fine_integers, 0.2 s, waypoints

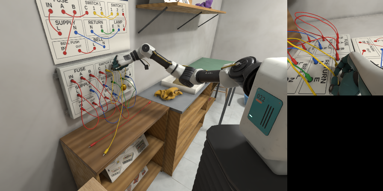R 600 -558 1120, 69 -29 -66, 58 78 26, 0, tips 18 36 106, 19 54 108, 7 44 70, -10 40 62, -21 39 56. Base. Camera 405 329 1404, 1 -88 -47, -100 -1 0
59961,-55825,111969,8421,21339,-290,0,1801,3576,10555,1895,5370,10752,650,4351,6958,-953,4050,6179,-2064,3946,5568,0,0,0

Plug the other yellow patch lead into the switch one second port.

60484,-56243,111862,8433,21324,-300,0,1870,4325,10193,2041,4645,10356,650,4351,6658,-953,4050,5879,-1988,3890,5429,3,-6,0
